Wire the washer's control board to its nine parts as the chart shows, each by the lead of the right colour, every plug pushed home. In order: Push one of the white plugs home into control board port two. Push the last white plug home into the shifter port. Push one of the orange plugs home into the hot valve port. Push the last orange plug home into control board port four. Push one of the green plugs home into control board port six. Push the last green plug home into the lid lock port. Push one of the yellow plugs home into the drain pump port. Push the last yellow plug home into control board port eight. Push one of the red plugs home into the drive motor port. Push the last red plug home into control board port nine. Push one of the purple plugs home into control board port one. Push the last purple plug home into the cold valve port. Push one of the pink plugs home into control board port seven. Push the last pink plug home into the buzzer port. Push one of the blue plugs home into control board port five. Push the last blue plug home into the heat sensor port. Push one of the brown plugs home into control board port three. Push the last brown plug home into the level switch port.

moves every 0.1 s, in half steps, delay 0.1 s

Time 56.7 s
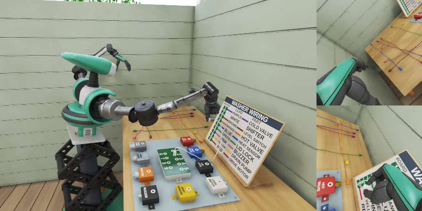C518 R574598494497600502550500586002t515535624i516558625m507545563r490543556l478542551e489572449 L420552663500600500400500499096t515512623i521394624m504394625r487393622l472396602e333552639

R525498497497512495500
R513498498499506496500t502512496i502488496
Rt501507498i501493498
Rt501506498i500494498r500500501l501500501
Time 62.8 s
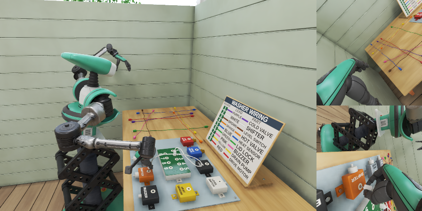C518 R490631430536588532434500575002t515534624i516559625m506544565r490543557l478541552e412585415 L420552663500600500400500499096t515512623i521394624m504394625r487393622l472396602e333551639

R493500493
R495500495r500499501l500499501
Rt502508498i501492498l500500501
Rt502506499i501494499m500501500
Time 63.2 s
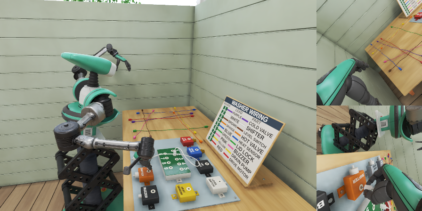C518 R489631429536588532434500575002t514534624i516559625m506544565r490542558l478541552e411585415 L420552663500600500400500499096t515512623i521394624m504394625r487393622l472396602e333551639

hold
Rt501507498i501492498r500501499
R500500500t502509497i502490497m500500499l501500499
R500496500t502511497i502489496r500501498
R500492500t502508498i501491497m500500498
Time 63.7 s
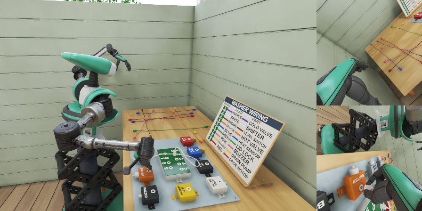C518 R489631429536588532434500575002t514535624i516559626m506545564r490543557l478541552e411585415 L420552663500600500400500499096t515512623i521394624m504394625r487393622l472396602e333551639

R500486500t501506499i500494498m500500499
R502484500m500500501r500500501
R502484500t501507498l500500501
R502488500
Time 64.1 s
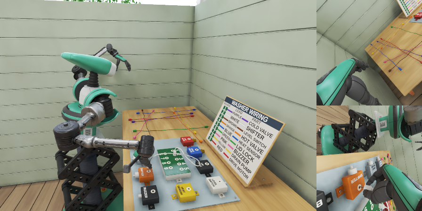C518 R489628429536588532434500575003t515534625i516559625m506545564r490543557l479541552e411585415 L420552663500600500400500499096t515512623i521394624m504394625r487393622l472396602e333551639

R500492500
hold
hold
R502512500
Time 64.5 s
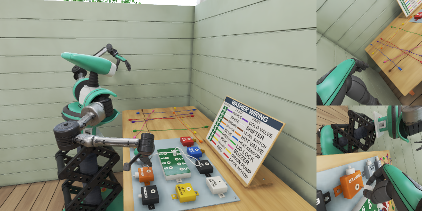C518 R489627429536588532434500575003t515534624i516559625m506545564r490543558l478541552e411584415 L420552663500600500400500499096t515512623i521394624m504394625r487393622l472396602e333551639

R504520501
R504520503
R503512505
R503506507
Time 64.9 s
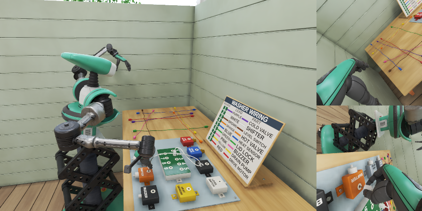C518 R490630429536588532434500575003t515534624i516559625m506545564r490543558l478541552e412585415 L420552663500600500400500499096t515512623i521394624m504394625r487393622l472396602e333551639

R503504507
R501506504
R500506500
R496504497
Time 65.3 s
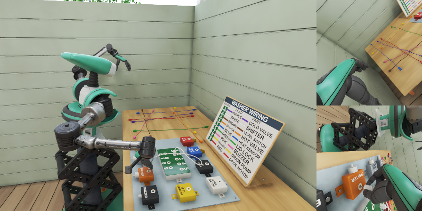C518 R490631430536588532434500575003t515534624i516559625m506545564r490543558l478541552e412585415 L420552663500600500400500499096t515512623i521394624m504394625r487393622l472396602e333551639

R495502495i501493498
R493502493
R493504493t502508498i501492498
Rt503509497i502491497m500500499r500500499l500500499
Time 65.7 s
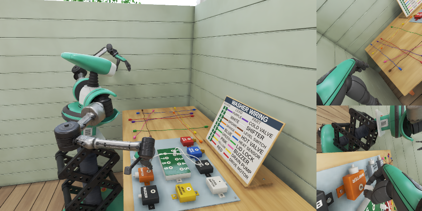C518 R490631429536588532434500575002t514535624i516559625m506545564r490543558l478541552e411585415 L420552663500600500400500499096t515512623i521394624m504394625r487393622l472396602e333551639

Rt502506498i501493498
Rt502507498
Rt502508498i501492497
R500500498t503510497i502490497
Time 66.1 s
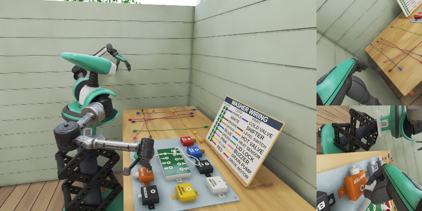C518 R489632429536588532434500575002t514534624i516559625m507545564r490543557l478541552e411586415 L420552663500600500400500499096t515512623i521394624m504394625r487393622l472396602e333551639

Rt503515495i502485494
R501502496502500500500t504521492i504481492
Rt503518494i503482493m500500499r500500499
R501502496t503516495i502485494
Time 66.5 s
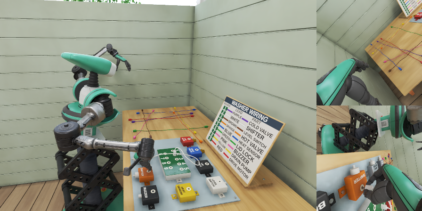C518 R489632429536587533434499575001t515536624i518559625m507545564r490543557l478541552e411586415 L420552663500600500400500499096t515512623i521394624m504394625r487393622l472396602e333551639

R501504496t503517494i501482493r500501499
R500506498t503520493i503480492
R500506498t504521492i504479491
R500508498
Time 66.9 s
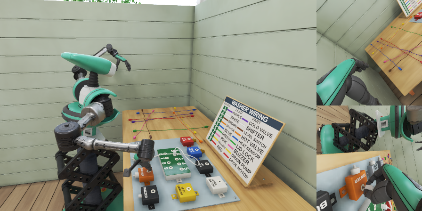C518 R489632428536587533434499575001t515536624i516559625m507545563r490543556l478541551e412586415 L420552663500600500400500499096t515512623i521394624m504394625r487393622l472396602e333551639

R500508498
R500508498
R503506496
R502506498
